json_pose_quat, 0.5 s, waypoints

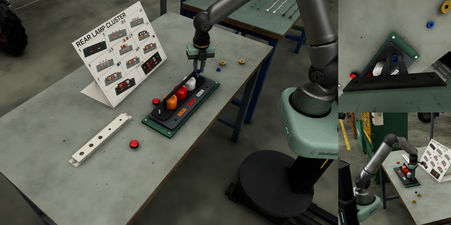R 501 -126 82, 0 0 -100, -97 -23 0, 18. Base. Camera 566 834 810, 5 -69 -73, -100 -7 1
{"arm": {"position": [0.501, -0.126, 0.082], "rotation": [0.000, 0.783, -0.622, -0.002], "gripper": 0.018}, "base": [0.000, 0.000, 0.000]}

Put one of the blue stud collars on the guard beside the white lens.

{"arm": {"position": [0.501, -0.125, 0.073], "gripper": 0.009}}
